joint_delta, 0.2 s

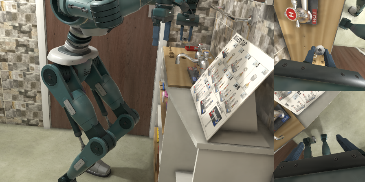R joints 90 37 -72 112 -83 107 -104, 397 -125 968, 0 0 -100, 0 -100 0, 110. L joints 80 64 -73 119 87 -106 -23, 386 296 902, -3 13 -99, -97 -23 0, 31. Torso joints 304. Base. Camera 751 -1166 1204, -36 85 -38, 91 41 7

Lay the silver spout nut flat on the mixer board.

L495484469517443466454490 B500500500
